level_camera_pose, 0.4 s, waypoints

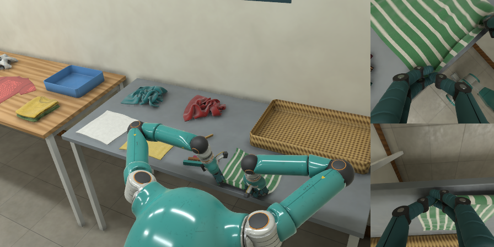R 189 1127 1103, 17 94 30, -86 -1 50, 0, tips 0 -3 142, 12 3 144, -12 8 145. L 45 1126 1192, 33 94 9, 26 0 -96, 0, tips 0 2 142, 12 -6 145, -12 -3 144. Base. Camera 1153, -5 56 82, 100 10 0
R547782526517594530414499550000t500500500i500500500m500500500 L511781548533594509526500404000t500500500i500500500m500500500 B500500500

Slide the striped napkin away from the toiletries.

R547781525517594530414499550018t500485504i500512503m500509502 L511781547533594509526500404018t500517504i500489502m500488502
